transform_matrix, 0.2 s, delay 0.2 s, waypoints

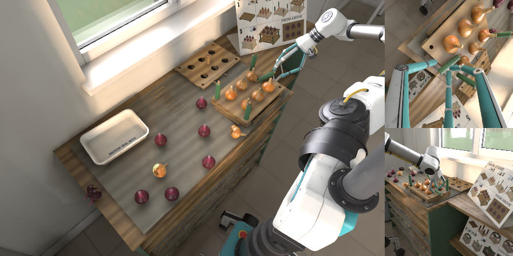R 320 -660 112, 44 33 -83, 88 4 48, 27, tips 0 -42 200, 7 4 199, -8 4 200. Base. Camera 136 308 969, 32 -46 -83, -83 -56 -1
matrix: -0.195 0.876 0.442 0.320 0.942 0.041 0.334 -0.660 0.274 0.481 -0.833 0.112; gripper: 0.027; thumb: 0.000 -0.042 0.200; index: 0.007 0.004 0.199; middle: -0.008 0.004 0.200
base: 0.000 0.000 0.000

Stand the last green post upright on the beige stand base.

matrix: 0.225 0.921 0.318 0.335 0.856 -0.343 0.388 -0.667 0.466 0.185 -0.865 0.110; gripper: 0.026
